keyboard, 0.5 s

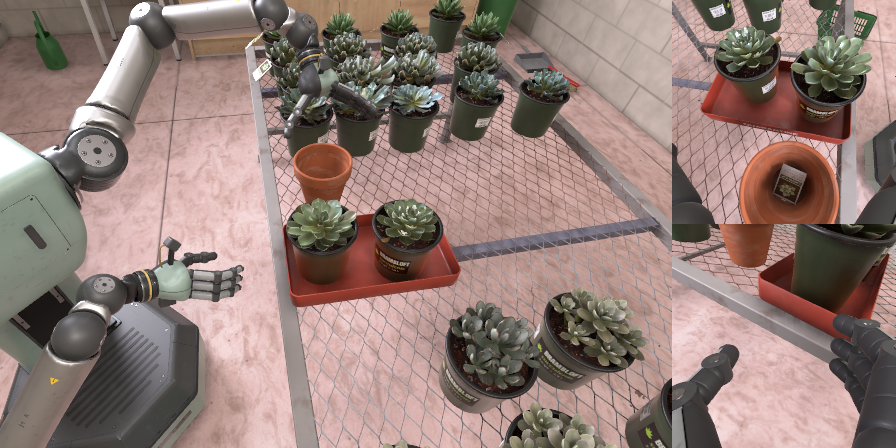R -223 709 505, 71 41 57, 68 -20 -71, 85, tips 0 -52 145, 23 51 147, 0 51 147, -23 51 147. L 10 528 767, 32 62 -72, -94 10 -34, 126, tips 0 102 125, 23 -101 130, 0 -101 130, -23 -101 130. Camera 801, 2 74 67, 100 -3 0

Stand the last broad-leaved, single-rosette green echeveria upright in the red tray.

R> a6 r2 s11 q1 l1 z42 thumb 0 -18 0 index 0 17 0 middle 0 17 0 ring 0 17 0
